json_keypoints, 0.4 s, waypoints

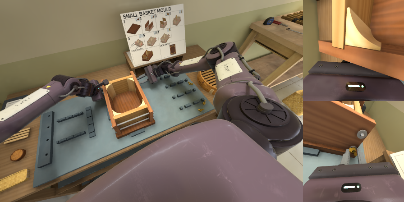R 609 -280 71, 35 84 -41, 88 -14 46, 22. L 653 -50 70, 43 -34 -84, -85 16 -50, 16. Base. Head -35 56. Camera 115 -42 638, 46 -32 -83, -57 -82 0
{"right": {"points": [566.4, -381.1, 120.1, 590.1, -277.3, 61.0, 627.4, -283.4, 80.5]}, "left": {"points": [602.0, -8.6, 170.4, 637.7, -46.8, 60.9, 668.5, -52.8, 79.0]}, "base": [0.0, 0.0, 0.000], "head": [-0.608, 0.975]}

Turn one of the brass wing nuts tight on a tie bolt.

{"right": {"points": [566.5, -381.6, 118.5, 591.3, -270.0, 76.4, 625.9, -290.7, 63.1]}, "left": {"points": [601.6, -9.3, 169.6, 644.1, -49.1, 64.2, 661.1, -52.4, 74.2]}, "head": [-0.605, 0.975]}
